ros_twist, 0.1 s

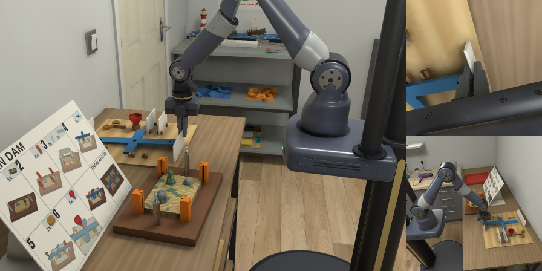R 521 -4 900, 0 0 -100, -100 -6 0, 4. Base. Camera 161 1254 1492, 20 -89 -42, -97 -22 1

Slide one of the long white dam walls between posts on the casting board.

twist: {linear: {x: 0.003, y: -0.001, z: 0.002}, angular: {x: 0.00, y: 0.00, z: 0.00}}
gripper: {position: 0.000}
cmd_vel: {linear: {x: 0.000, y: 0.000}, angular: {z: 0.00}}
